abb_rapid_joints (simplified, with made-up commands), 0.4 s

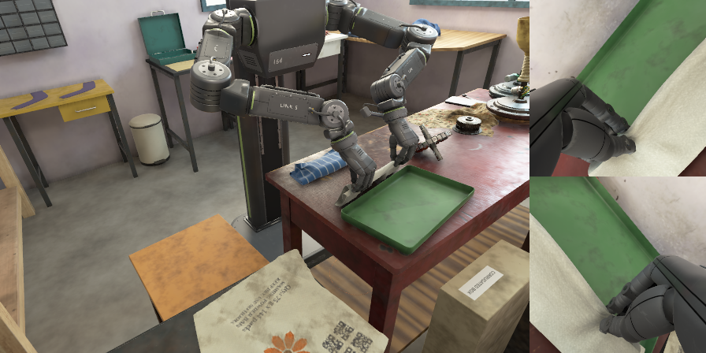R joints 73 39 -96 96 52 -52 50, 552 -114 819, -11 -1 -99, 93 34 -11, 0, tips 13 30 106, 17 42 105, 2 40 105, -11 38 102, -24 40 92. L joints 72 30 -96 100 41 -68 78, 527 57 819, -11 -1 -99, -99 7 11, 0, tips 14 -32 106, 19 -45 106, 3 -42 106, -10 -38 102, -23 -40 92. Torso joints 705. Base. Camera 1058 -677 1305, -74 42 -52, 53 84 -7
T_ROB_R: MoveAbsJ [73.0,39.2,-95.6,95.7,51.6,-52.1,50.3], v10, fine, tool0;
T_ROB_R: g_MoveTo 0.0;
T_ROB_R: Set_thumb [12.9,29.6,105.5];
T_ROB_R: Set_index [17.3,42.2,105.4];
T_ROB_R: Set_middle [2.2,40.1,105.4];
T_ROB_R: Set_ring [-10.9,37.9,102.3];
T_ROB_R: Set_little [-23.6,40.0,91.8];
T_ROB_L: MoveAbsJ [71.6,30.1,-95.6,99.6,40.8,-68.1,77.7], v10, fine, tool0;
T_ROB_L: g_MoveTo 0.0;
T_ROB_L: Set_thumb [13.8,-32.1,105.7];
T_ROB_L: Set_index [19.3,-44.5,106.3];
T_ROB_L: Set_middle [3.1,-42.4,106.0];
T_ROB_L: Set_ring [-10.2,-38.4,102.1];
T_ROB_L: Set_little [-23.3,-40.2,91.6];
Set_torso [704.9];
Set_base [0.0,0.0,0.0];

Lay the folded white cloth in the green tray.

T_ROB_R: MoveAbsJ [74.2,25.4,-93.5,66.8,69.4,-50.8,29.9], v300, fine, tool0;
T_ROB_R: Set_thumb [13.9,47.7,99.3];
T_ROB_R: Set_index [16.6,33.2,101.4];
T_ROB_R: Set_middle [3.9,35.9,103.5];
T_ROB_R: Set_little [-23.1,40.5,91.8];
T_ROB_L: MoveAbsJ [73.6,22.2,-93.7,74.0,56.5,-58.8,57.9], v300, fine, tool0;
T_ROB_L: Set_thumb [14.5,-50.9,98.9];
T_ROB_L: Set_index [16.8,-32.0,102.0];
T_ROB_L: Set_middle [3.6,-37.6,103.7];
T_ROB_L: Set_ring [-10.2,-38.3,102.0];
T_ROB_L: Set_little [-23.1,-41.0,91.6];
Set_torso [703.9];
Set_base [0.0,0.1,0.0];
